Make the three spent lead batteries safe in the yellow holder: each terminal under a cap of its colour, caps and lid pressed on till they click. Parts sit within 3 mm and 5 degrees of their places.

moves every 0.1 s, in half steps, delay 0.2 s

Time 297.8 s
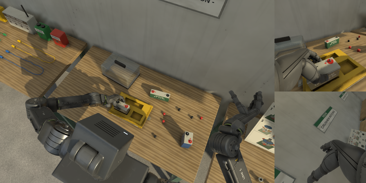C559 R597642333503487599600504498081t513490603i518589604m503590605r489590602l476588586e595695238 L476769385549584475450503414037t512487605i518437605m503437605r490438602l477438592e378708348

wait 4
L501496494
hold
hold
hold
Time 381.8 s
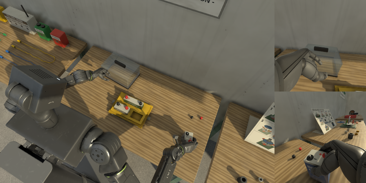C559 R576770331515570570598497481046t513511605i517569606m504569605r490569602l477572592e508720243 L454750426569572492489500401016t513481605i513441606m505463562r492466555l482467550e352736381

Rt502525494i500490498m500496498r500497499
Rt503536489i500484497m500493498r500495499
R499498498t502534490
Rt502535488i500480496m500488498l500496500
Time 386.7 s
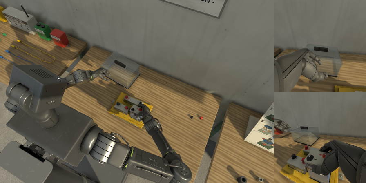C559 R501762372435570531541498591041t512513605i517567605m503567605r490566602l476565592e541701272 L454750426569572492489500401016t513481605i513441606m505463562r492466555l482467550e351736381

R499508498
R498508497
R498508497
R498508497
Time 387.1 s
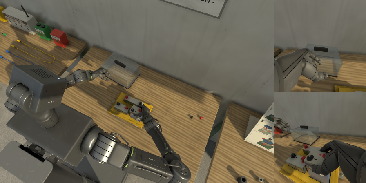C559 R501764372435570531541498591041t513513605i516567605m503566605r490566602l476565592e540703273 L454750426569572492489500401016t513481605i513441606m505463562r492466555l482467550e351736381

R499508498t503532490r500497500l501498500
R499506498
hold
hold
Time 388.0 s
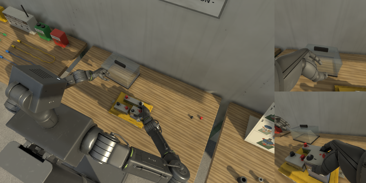C559 R501767372435570531541498591042t513512605i517567605m504566605r489566602l477564592e540704273 L454750426569572492489500401016t513481605i513441606m505463562r492466555l482467550e351736381

Rt500499500i499502500m500502500r500503500l500503500
Rt500499500i499503500m500503500r500503500l500503500
Rt499496499i500505500m500505500r500505500l500506500
Rt499490499i501509500m500510500r500509500l500510499
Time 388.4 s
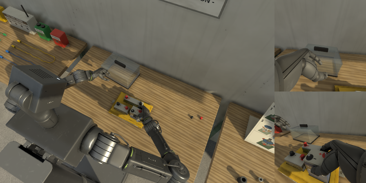C559 R501768372435570531541498591047t514509605i516569605m504568605r489568602l477567592e539705273 L454750426569572492489500401016t513481605i513441606m505463562r492466555l482467550e352736381

Rt499492500i501506500m500507500r500506500
Rt500497500i501502500m500502500
Rt500501500m500499500
hold
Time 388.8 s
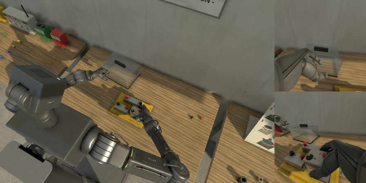C559 R501768372435570531541498591061t513502604i517576605m504576605r489576602l477577591e539705273 L454750426569572492489500401016t513481605i513441606m505463562r492466555l482467550e351736381

Rt500501500
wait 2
R501480497
R502462496
R504444495
R504436495
R504442495
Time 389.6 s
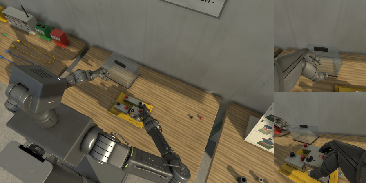C559 R501764372435570531541498591061t513503604i517576605m504576605r489576602l477577591e540703273 L454750426569572492489500401016t513481605i513441606m505463562r492466555l482467550e351736381

R502454496
R501472497
hold
hold
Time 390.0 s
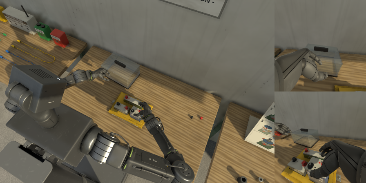C559 R502756371436570531541498591061t513503604i517576605m504576605r489576602l477577591e542697271 L454750426569572492489500401016t513481605i513441606m505463562r492466555l482467550e351736381

R498498497
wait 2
Rm500499500l500499500
Rt500497500i499504500m500490499r500494499l500499501
Rt500492501i497509500m500471485r500479493l501487502
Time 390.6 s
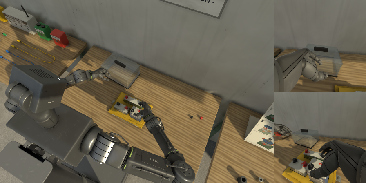C559 R502755371435570531541498591061t513503604i517576605m504576605r489576602l477577591e542696271 L454750426569572492489500401016t513481605i513441606m505463562r492466555l482467550e351736381

Rt500489500i496511499m501466469r501463475l505463493
Rt500491498i497508498m502474465r502466459l506457471
Rm501490476r502481466l503474461
Rt500497499r501496483l500493470
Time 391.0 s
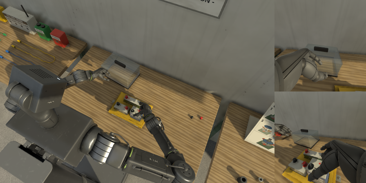C559 R502755371435570531541498591058t513493604i514587605m504542582r491544585l480549589e542696271 L454750426569572492489500401016t513481605i513441606m505463562r492466555l482467550e351736381

Rm500499495r500500493l499502486
Rm500500496r500500496l500501495
Rr500500497
R503494498500504500500t500510502i499495501l501500499
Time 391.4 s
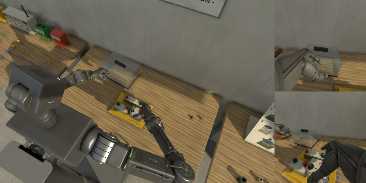C559 R502755371435570531541498591060t513489603i513588604m505536564r491534558l481533552e542696271 L454750426569572492489500401016t513481605i513441606m505463562r492466555l482467550e351736381

R521484496500512500500t500516502i499490501
R546480494500524500500t500515501i500488500
R578490488500534500500t500511500i500492499
R603506486500544500500t500510499i500492499
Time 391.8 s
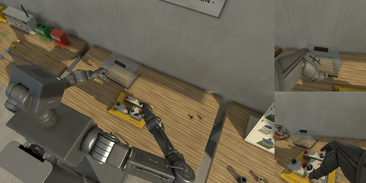C559 R504753371436570533545498590045t513501605i512579606m505537562r491534556l482533550e542695270 L454750426569572492489500401016t513481605i513441606m505463562r492466555l482467550e351736381

R619522486498548501500t500512500i500489500
R623530485498550501500t500505500i500489500
R625536484499552498500t500503500i500495500e483524477
R625538484499552498500t500502500i500496500e481534481
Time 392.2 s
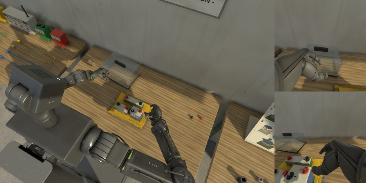C559 R521755370445570546564499577025t513514605i513566605m505537562r491534556l482533550e541693265 L454750426569572492489500401016t513481605i513441606m505463562r492466555l482467550e351736381

R625540484499552498500t500499500i500499500
R623540485500552500500t500506499i500492499r500500499l500500499
R623540485499552498500t500501500i500499500l500499500
R625540487499552498500t500506499i500495499l500500499
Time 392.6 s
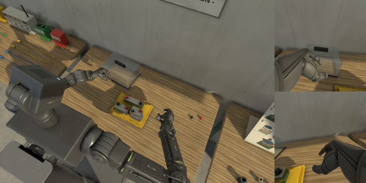C559 R542761368460570559583499556022t513515605i513562605m505537562r492534556l482533550e538697262 L454750426569572492489500401016t513481605i513441606m505463562r492466555l482467550e351736381

R625540487497552499500t500499500i500502500l500500501
R623542488497552499500
R620542487497552499500r500500501e482562535
R617544489499552498500e481562545
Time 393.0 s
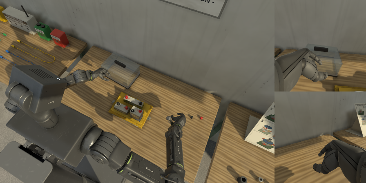C559 R563767366478571567595500531017t513519604i513559605m505537562r492533555l482533550e534706262 L454750426569572492489500401016t513481605i513441606m505463562r492466555l482467550e352736381

R610544489500550500500e481562552
R593544493500544500500l500500499
R568542495498534501500
R541536497497524499500
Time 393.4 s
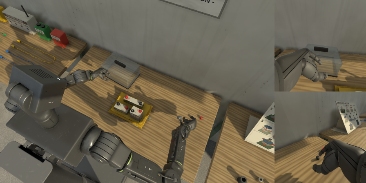C559 R583774364498571571600500503019t513517604i513561605m505537562r492533556l482533551e532715268 L454750426569572492489500401016t513481605i513441606m505463562r492466555l482467550e352736381

hold
hold
hold
hold
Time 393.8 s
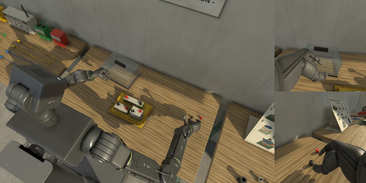C559 R591780364506572570600500490019t513517604i513561605m505537562r492533556l482533550e529722274 L454750426569572492489500401016t513481605i513441606m505463562r492466555l482467550e351736381

hold
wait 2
R501510509502502499500
R504524521
R503532531
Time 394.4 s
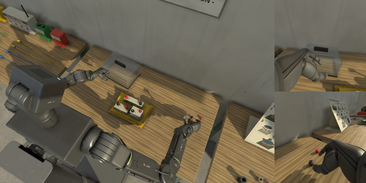C559 R591780364507572569599500490019t513517604i513561605m505537562r492533556l482533550e529723275 L454750426569572492489500401016t513481605i513441606m505463562r492466555l482467550e351736381

R503534534
R502530532
R500526526
R499516517
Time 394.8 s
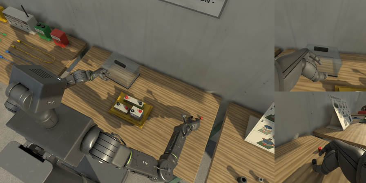C559 R592785369508571570599500489019t513517604i513561605m505537562r492533556l482533550e527727281 L454750426569572492489500401016t513481605i513441606m505463562r492466555l482467550e352736381

hold
hold
Rt500502500i500499500
Rt500504500i500497500
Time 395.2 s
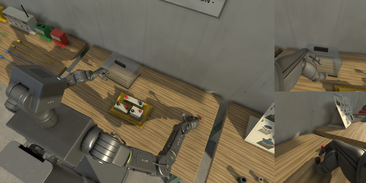C559 R592788371508571570599500489019t513517604i513561605m505537562r492533556l482533550e526729286 L454750426569572492489500401016t513481605i513441606m505463562r492466555l482467550e351736381

Rt500504500
Rt500504500i500497500
Rt500503500i500497500
Rt500503500i500497500
Rt500503500i500497500
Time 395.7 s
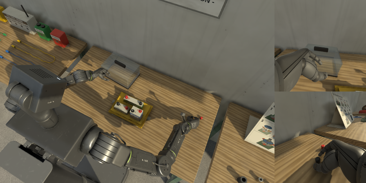C559 R592788372508571570599500489013t513521604i513558605m505537562r492533556l482533550e525729286 L454750426569572492489500401016t513481605i513441606m505463562r492466555l482467550e351736381

Rt500503500i500497500
Rt500503500i500497500
Rt500503500i500497500
Rt500503500i500497500
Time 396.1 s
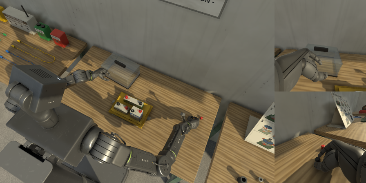C559 R592788372508571570599500489008t513525604i513554605m505537562r492533556l482533550e525729286 L454750426569572492489500401016t513481605i513441606m505463562r492466555l482467550e351736381

Rt499500500i499500500
Rt500504499i500496499m500500499r500501499
Rt500505498i500495498m500500497r500500497l501500498
Rt501506498i501494498
Rm500500497r500500497l501500498
Ri501495499m500500497l500500498
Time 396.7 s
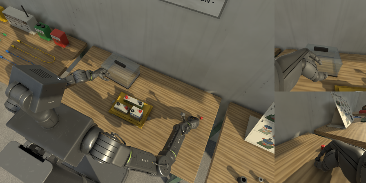C559 R592788371508571570599500489005t513527604i513552605m505537561r492534555l482533549e525729286 L454750426569572492489500401016t513481605i513441606m505463562r492466555l482467550e351736381

Rt500505499r500500498
Rm500500498r500501498l500501498
hold
hold
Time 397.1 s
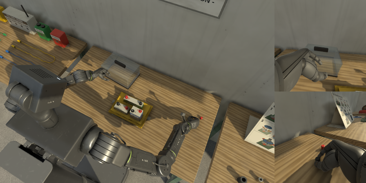C559 R592788372508571570599500489005t513527604i513552605m505537557r492534552l482533547e525729286 L454750426569572492489500401016t513481605i513441606m505463562r492466555l482467550e351736381

R492474498500492500500
R480448499500484500500
R451428498500472500500
R421422498500464500500e538434426
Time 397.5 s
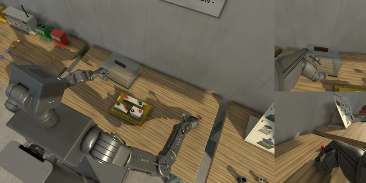C559 R592788372507571570599500490005t513527604i513552605m505537556r492534550l482534545e526729286 L454750426569572492489500401016t513481605i513441606m505463562r492466555l482467550e351736381

R392426498500458500500e534430424
R377434498500454500500e528430432
R369444499501454502500e523434443
R365450501501454502500
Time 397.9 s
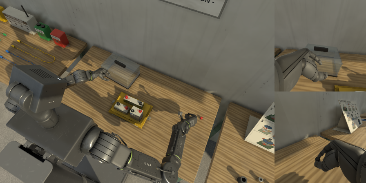C559 R582776372496571570600499507005t513527604i513552605m505537556r492534550l482534545e531720275 L454750426569572492489500401016t513481605i513441606m505463562r492466555l482467550e351736381

R364454499501454502500
R364454499501452502500
R364452499501452502500
R364452499500452500500
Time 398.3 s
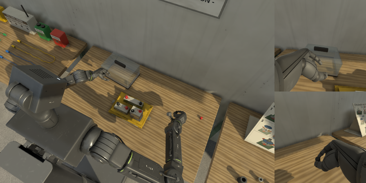C559 R561767372479571567595499531005t513527604i513552605m505537556r492534550l482534545e534710266 L454750426569572492489500401016t513481605i513441606m505463562r492466555l482467550e351736381

R362454500500454500500
R363454502500454500500
R365454501501454502500
R365452501501454502500
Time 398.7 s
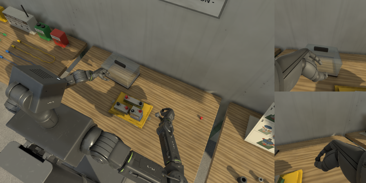C559 R539760372463571559584499554005t513527604i513552605m505537556r492534550l482534545e537702263 L454750426569572492489500401016t513481605i513441606m505463562r492466555l482467550e352736381

R364456499501454502500
R364464499500454500500
R372486501500456500500
R387508501500460500500
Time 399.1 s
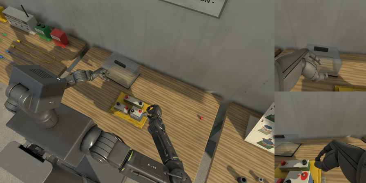C559 R517753372449571549568499573005t513527604i513552605m505537556r492534550l482534545e539698264 L454750426569572492489500401016t513481605i513441606m505463562r492466555l482467550e352736381

R420528501501466502500
R452536500501474502500
R478530500t502505499r500501499
hold
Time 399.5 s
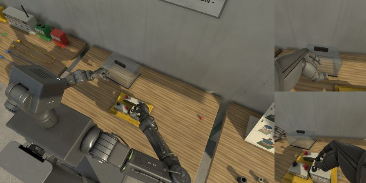C559 R498753372440571536551499586005t513527604i513552605m505537556r492534550l482534545e539702268 L454750426569572492489500401016t513481605i513441606m505463562r492466555l482467550e352736381

hold
hold
hold
hold
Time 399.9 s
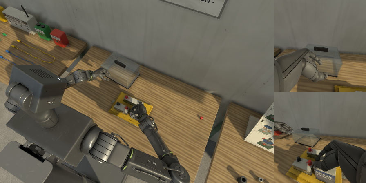C559 R495757372437571532545499589005t514527604i513552605m505537556r492535550l482534545e539704270 L454750426569572492489500401016t513481605i513441606m505463562r492466555l482467550e352736381

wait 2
R501500497
R501502497
R501504497
R499506498t499505499
R499508498
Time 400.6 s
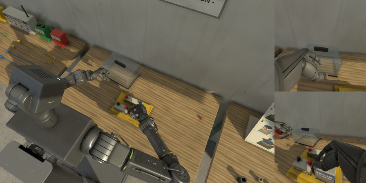C559 R496757371437571532545499589005t514527604i513552605m505537556r492535550l482534545e539704270 L454750426569572492489500401016t513481605i513441606m505463562r492466555l482467550e351736381

R499508498
R499508498
R496506498
R496506498
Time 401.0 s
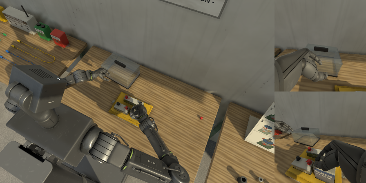C559 R496758371437571532545499589005t513527604i513552605m505537556r492535550l482534545e539704270 L454750426569572492489500401016t513481605i513441606m505463562r492466555l482467550e352736381

R497504499
hold
hold
hold
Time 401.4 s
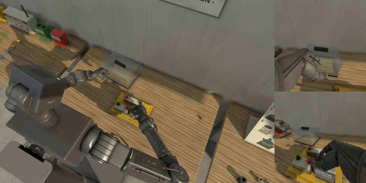C559 R496759371437571532545499589005t513527604i513552605m505537556r492535550l482534545e538705270 L454750426569572492489500401016t513481605i513441606m505463562r492466555l482467550e352736381

Rt501504499i500497499
Rt500501500i500499500
Rt500499500i500501500
Rt500499500i500501500
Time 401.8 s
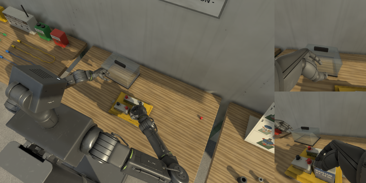C559 R496759371437571532545499589005t513527605i513552605m505537556r492535550l482534545e538705270 L454750426569572492489500401016t513481605i513441606m505463562r492466555l482467550e352736381

Rt500498500i500502500
Rt500497500i500503500
Rt500494500i500505500m500500501r500500501l500500501
Rm500499503l500499502
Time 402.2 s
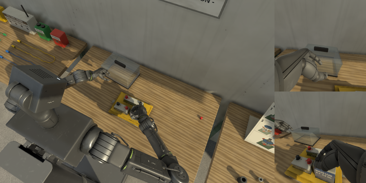C559 R496759371437571532545499589007t513525605i513554605m505537556r492535550l482534545e538705270 L454750426569572492489500401016t513481605i513441606m505463562r492466555l482467550e352736381

Rm500500504r500500502l500499503
Rm500500504l500499503
R499498498i499500500m500500502r500500502
R499488498m500500502
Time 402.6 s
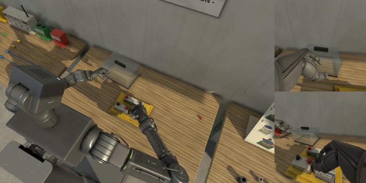C559 R496759371437571532545499589015t513520605i513559605m505536559r492535551l482533547e538705270 L454750426569572492489500401016t513481605i513441606m505463562r492466555l482467550e352736381

R498480497r500500502l501500501
R497474495
R495476492
R490484485r500499501
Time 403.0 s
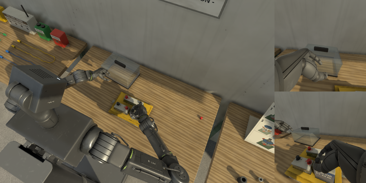C559 R496758371437571532545499589015t512520605i512559605m505536561r492535553l482533549e538705270 L454750426569572492489500401016t513481605i513441606m505463562r492466555l482467550e352736381

R486490478
R487498475
R489502479r500499501
R493506485
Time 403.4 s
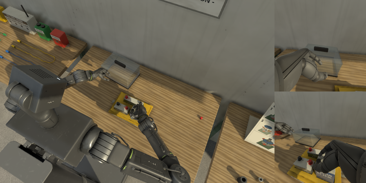C559 R495755370437571532545499589015t512520605i512559605m505536562r492534555l483533550e539702268 L454750426569572492489500401016t513481605i513441606m505463562r492466555l482467550e351736381

R496510493e501498502
R498510497e502500506
R499510498e500502504
R498510497
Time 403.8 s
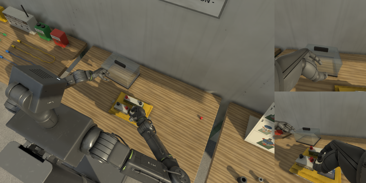C559 R494756367437571532545499589015t512520605i512559605m505536562r492534555l483533550e538702267 L454750426569572492489500401016t513481605i513441606m505463562r492466555l482467550e352736381

R498514497
R498516497
R499518498497500499500
R499522498
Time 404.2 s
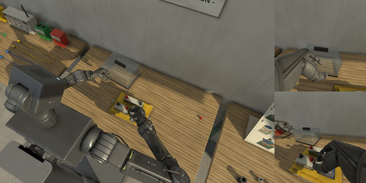C559 R494757367437571533545498589015t512520605i513559605m505536562r492534555l483533550e538702267 L454750426569572492489500401016t513481605i513441606m505463562r492466555l482467550e352736381

R498524497i498501501
hold
Ri497503501
hold
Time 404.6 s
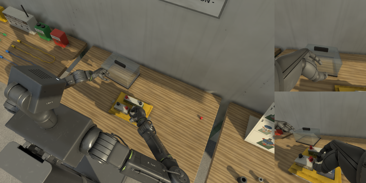C559 R494758367437570533545497590015t512520605i515557605m505536562r492534555l483533550e538702267 L454750426569572492489500401016t513481605i513441606m505463562r492466555l482467550e352736381

Ri496502501
hold
Ri495502501
R494508499t500498500i494505500
R494484499i494506500
R512466497493508500500i494506500
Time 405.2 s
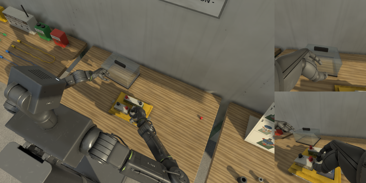C559 R494758367437570534545497589015t512520605i515558606m505536562r492534555l483533550e538703267 L454750426569572492489500401016t513481605i513441606m505463562r492466555l482467550e352736381

R543454496496522500500i495506500
R577462491498536501500i499500500
R604486488500544500500i501497499
R623510488500546500500
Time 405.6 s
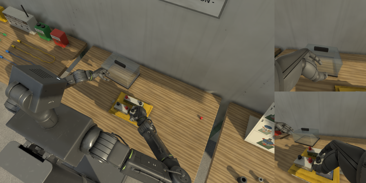C559 R496754367439571534548499588020t512518605i511564606m505536562r492534555l483533550e539699266 L454750426569572492489500401016t513481605i513441606m505463562r492466555l482467550e352736381

R634526490500548500500
R637534491500548500500
R638536490500550500500
R637536488502550499500e485528488
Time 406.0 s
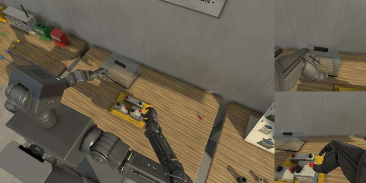C559 R515753366448571548568500573019t512518605i512561605m505536562r492534555l483533550e539693261 L454750426569572492489500401016t513481605i513441606m505463562r492466555l482467550e351736381

R637536488501550497500
R636536489499550498500
R637536491499550498500
R637536491500550500500
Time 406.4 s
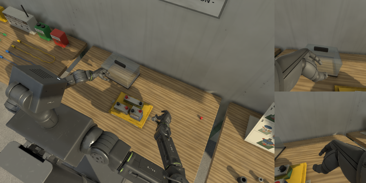C559 R538759365463571560585500552019t512518605i512561605m505536562r492534555l483533550e537696259 L454750426569572492489500401016t513481605i513441606m505463562r492466555l482467550e351736381

R637536491500550500500
R635536492500550500500
R635536492499552498500e489560543
R633536493499552498500e490562554
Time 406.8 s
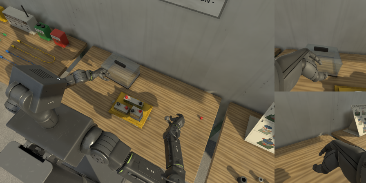C559 R561765364480571568596500528019t512518605i512561605m505536562r492534555l483533550e535704261 L454750426569572492489500401016t513481605i513441606m505463562r492466555l482467550e352736381

R634538495499550498500e490560563
R630540495499548498500e488560574
R618542496500546500500e489558583
R598540497500540500500
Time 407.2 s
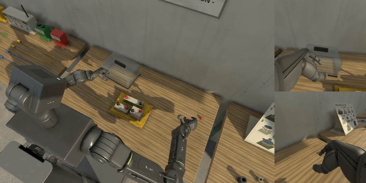C559 R584771363500571570600500500019t512518605i512561605m505536562r492534555l483533550e533713268 L454750426569572492489500401016t513481605i513441606m505463562r492466555l482467550e352736381

R570540498499532498500
R542532499499522498500
hold
hold
